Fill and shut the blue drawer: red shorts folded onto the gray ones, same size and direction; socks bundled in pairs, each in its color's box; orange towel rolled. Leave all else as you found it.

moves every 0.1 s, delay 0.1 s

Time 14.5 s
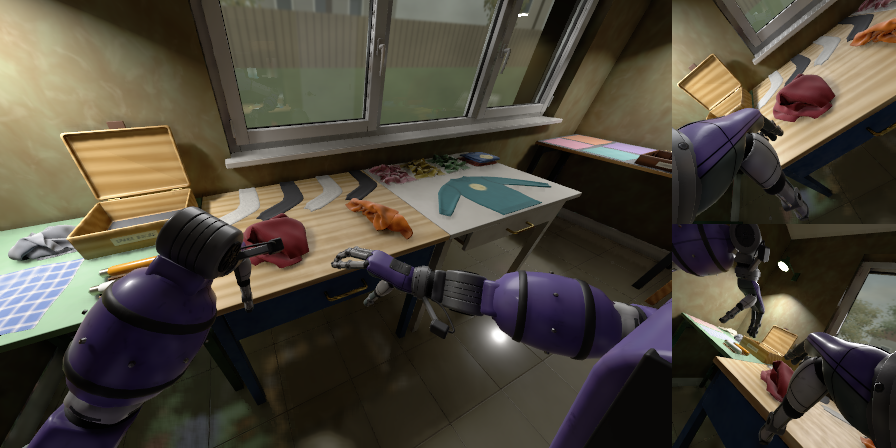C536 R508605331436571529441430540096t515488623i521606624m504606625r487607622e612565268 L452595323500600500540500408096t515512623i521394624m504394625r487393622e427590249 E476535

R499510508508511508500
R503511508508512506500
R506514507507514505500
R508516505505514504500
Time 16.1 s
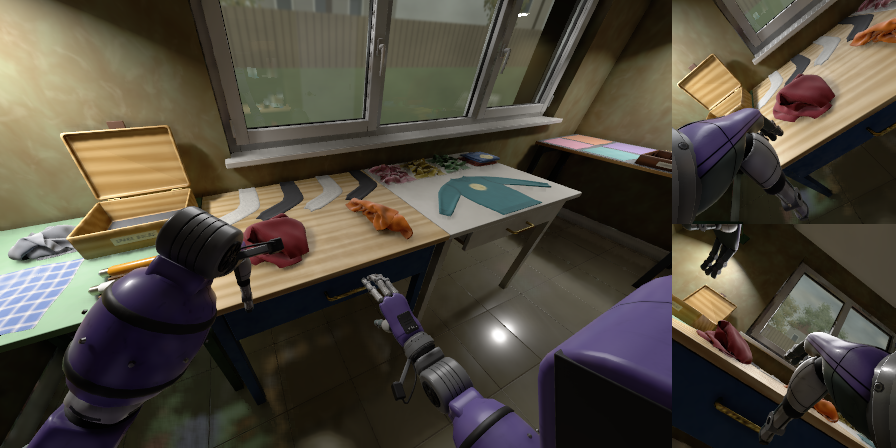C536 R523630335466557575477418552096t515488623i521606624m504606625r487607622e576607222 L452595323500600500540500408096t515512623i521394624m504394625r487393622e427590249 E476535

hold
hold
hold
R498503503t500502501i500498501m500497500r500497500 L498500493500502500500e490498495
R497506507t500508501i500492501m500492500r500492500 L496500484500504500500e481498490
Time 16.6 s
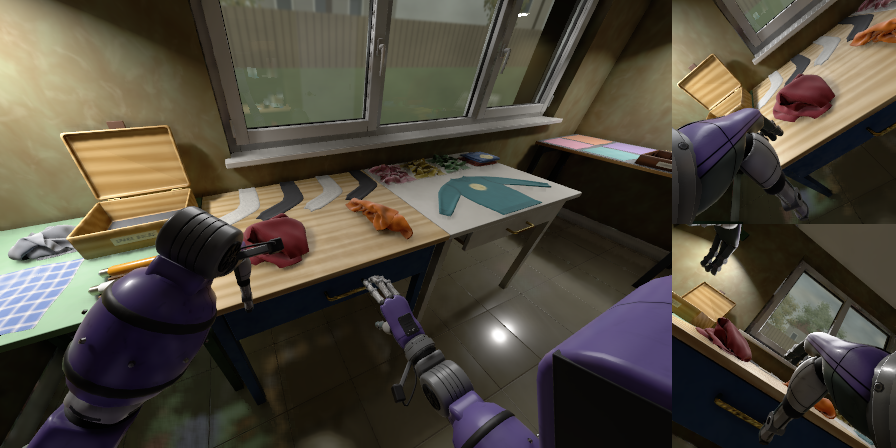C536 R524631335467558575477418553096t515488623i521606624m504606625r487607622e575607220 L452595323500600500540500408096t515512623i521394624m504394625r487393622e427590249 E476535

R495509509t500511501i500489501m500488500r500488500 L494499477500506500500e480501484
R495511511t500512500i500488500m500488500r500488500 L493500473500507500500e482505480
R495511512t500512500i500489500m500488500r500488500 L493499471500508500500
R495512511t500513500i500489500m500488500r500488500 L493500471499508500500
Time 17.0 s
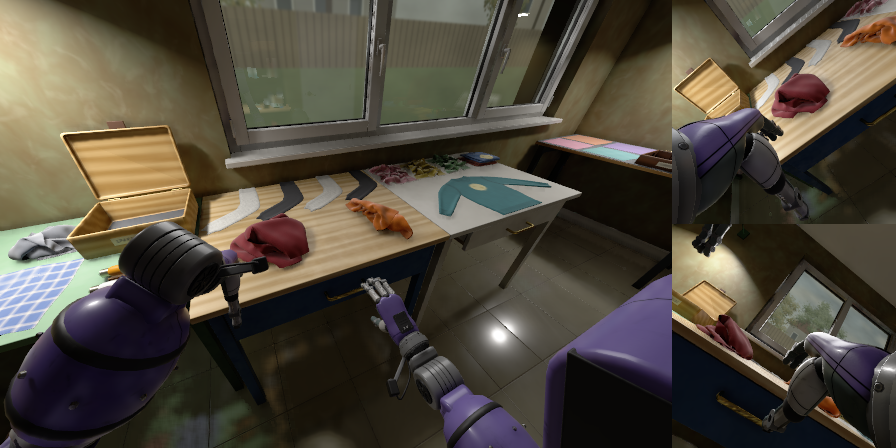C536 R522634339467557575477418552079t515500624i521593626m504594625r488594622e573609225 L450595314499600501533501405096t515512623i521394624m504394625r487393622e419590243 E476535

R495511511t500514500i500488500m500488500r500488500 L493499471499507500500
R495511511t500512500i500489500m500488500r500488500 L493500471499507499500
R495511512t500499500i500499500m500499500r500495500 L493500471499508499500
R494512512t500507499i500496499m500498499r500495500 L492499471500508500500
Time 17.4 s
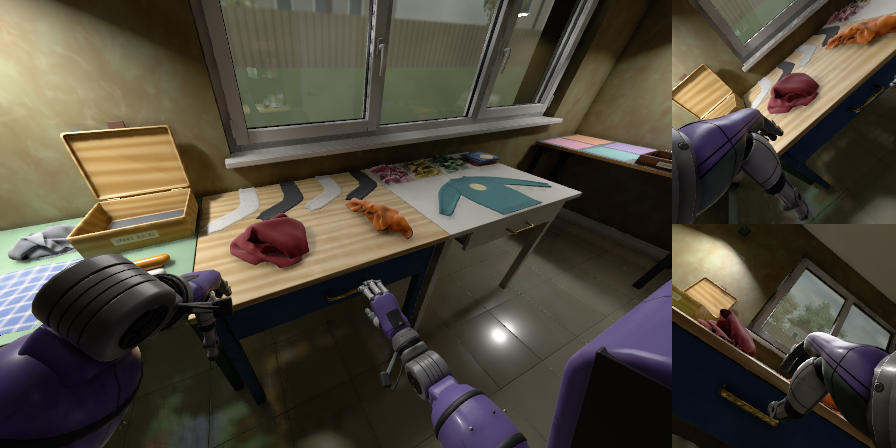C536 R520639344467557575477418552047t515516624i521578626m504578625r488578622e570611231 L447595302500600500522500402096t515512623i521394624m504394625r487393622e413593233 E476535

R495512512500501500500t499500500i500497500m500497500r500498500 L492499471500508500500e476492472
R495512511t500504500i500495500m500495500r500497500 L493500471499508500500e473487471
R494511511t500503500i500497500m500496500 L493500472499507500500e480490470
R495511511t501512498i500495499 L494500479499506500500e488495475
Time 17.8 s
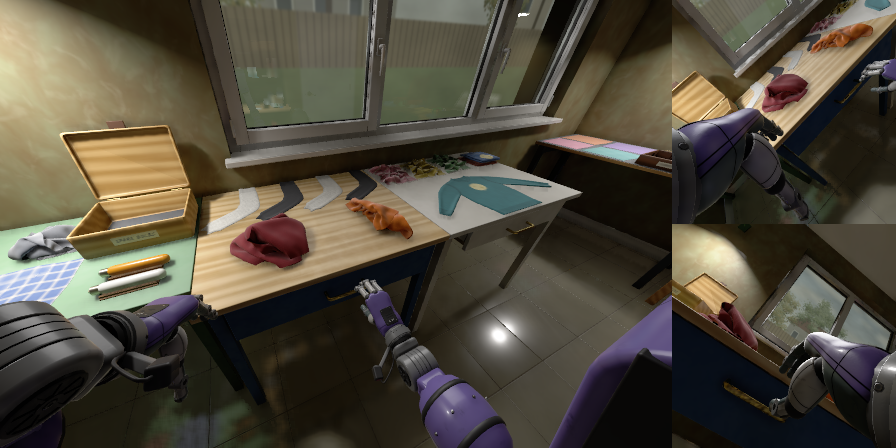C536 R518644349468557575477418552041t515518624i521574625m504575625r488574622e567612237 L444595289500600501509501400096t515512623i521394624m504394625r487393622e403590220 E476535

R498507507t500501500i500499500 L497500490e494498488
Rt500503500i500497500m500498500
R500500500t500496501i500501500m500499500
Ri500501500
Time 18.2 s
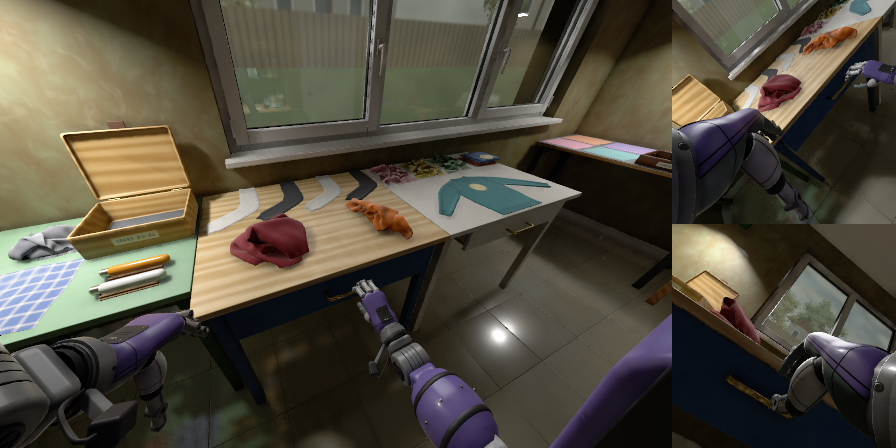C536 R517648352468557575477418553033t515524624i521571625m504572625r488573622e565613241 L442595283500600500504500400096t515512623i521394624m504394625r487393622e400589214 E476535

Rm500501500
R498504503
R496509507
R494512511
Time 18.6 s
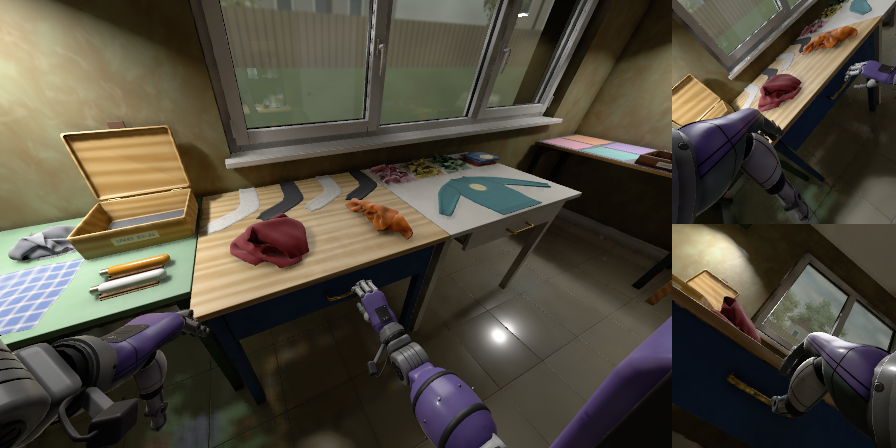C536 R516649353468557575477418553035t515522624i521572625m504573625r488573622e564613241 L442595283500600500504500400096t515512623i521394624m504394625r487393622e400589214 E476535

R494514513500499500500
R493515514
R493514515
R493513515
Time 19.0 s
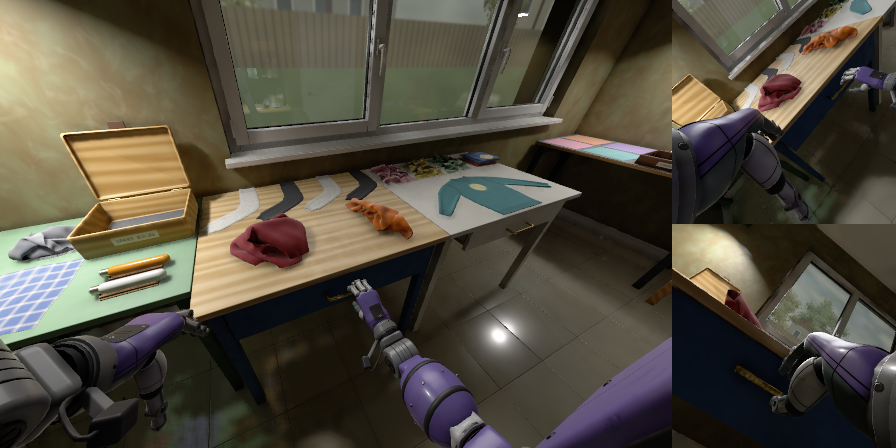C536 R513655359467557575477418552035t515522624i521572625m504573625r488573622e560613249 L442595283500600500504500400096t515512623i521394624m504394625r487393622e400589214 E476535

R493512515
R494510513
R496507510
hold
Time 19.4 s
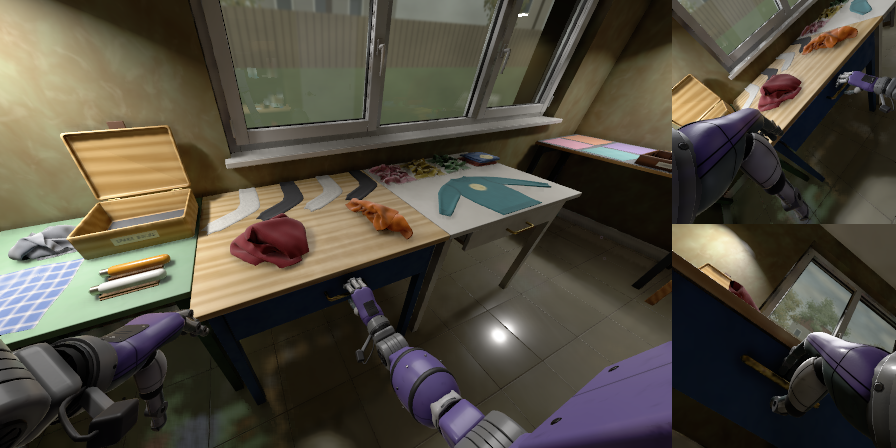C536 R511660365467557575477418552035t515522624i521572625m504573625r488573622e555612259 L442595283500600500504500400096t515512623i521394624m504394625r487393622e400589214 E476535

R499501501
hold
R500500500
Rt500503500i500498500m500498500r500497500
Rt500505500i500496500m500496500r500495500
Rm500496500r500495500
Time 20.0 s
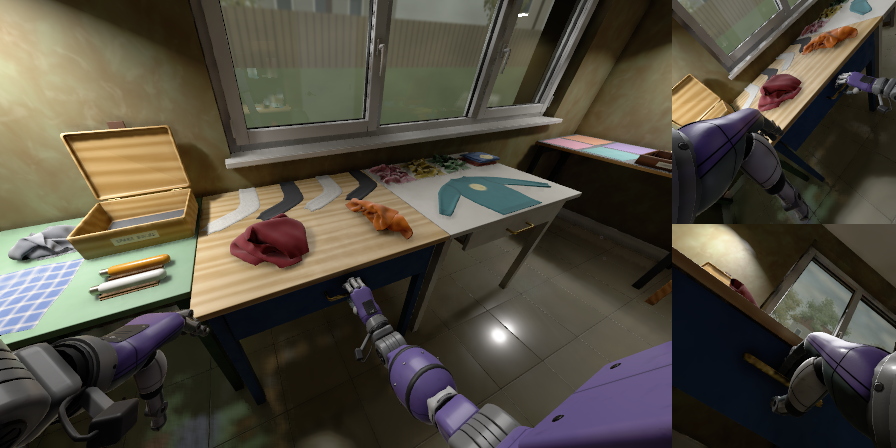C536 R510660366467557575477418552034t515522624i521571625m504572625r488572622e554612261 L442595283500600500504500400096t515512623i521394624m504394625r487393622e400589214 E476535

Rt500504500i500496500m500496500r500495500
Rt500504500i500496500m500496500r500495500
Rt500504500i500496500m500496500r500495500
Rt499504500i500496500m500496500r500495500
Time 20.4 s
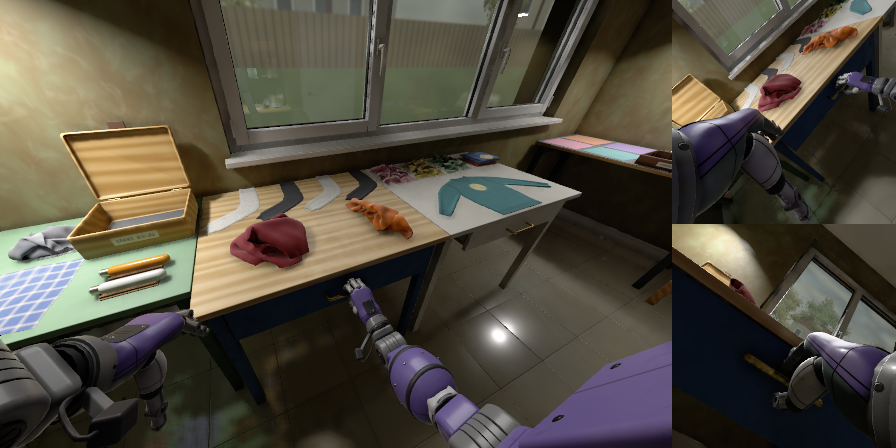C536 R510660366467557575477418552023t516528624i521566625m504567625r488565622e554612261 L442595283500600500504500400096t515512623i521394624m504394625r487393622e400589214 E476535

Rt499504500i500496500m500496500r500495500
Rt500504500i500496500m500496500r500495500
Rt500504500i500496500m500496500r500495500
Rt500504500i500496500m500496500r500499500
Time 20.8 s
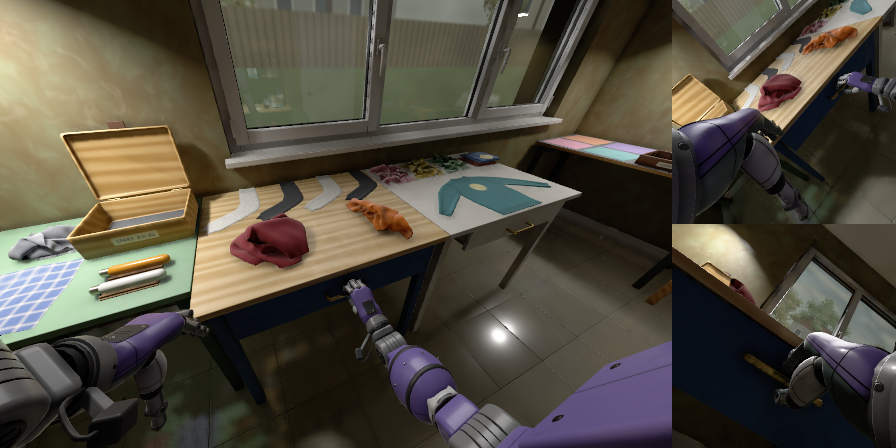C536 R510660366467557575477418552013t515533624i521561625m504562625r488559622e554612261 L442595283500600500504500400096t515512623i521394624m504394625r487393622e400589214 E476535

Rt500504500i500496500m500495500
Rt500504500i500496500m500495500
Rt500504500m500495500
Rt500504500i500501500m500495500
